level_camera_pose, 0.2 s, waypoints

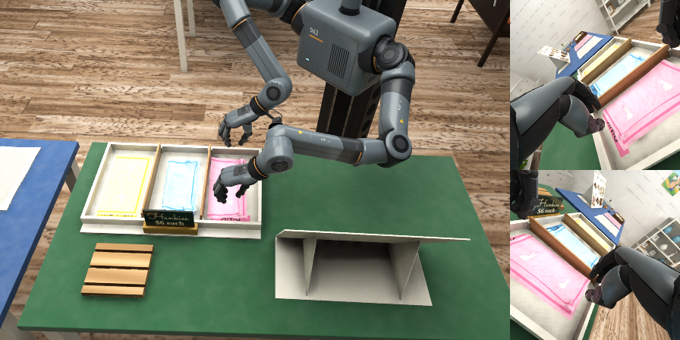R -27 909 943, -10 99 -2, -99 -11 -11, 23, tips 16 27 123, 25 66 124, 6 66 124, -14 67 121. L -29 911 733, -9 100 1, 99 9 -6, 22, tips 17 -28 123, 25 -66 124, 6 -66 125, -14 -66 121. Base. Camera 1825, 3 74 67, 100 -4 0
R493727486490599498401489489023t500500500i500500500m500500500r500500500 L493728433491600501599509494022t500500500i500500500m500500500r500500500 B500500500

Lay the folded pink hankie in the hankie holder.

R494717486487599498402486489023 L494717433489599501599511493022t500501500i500501500m500501500
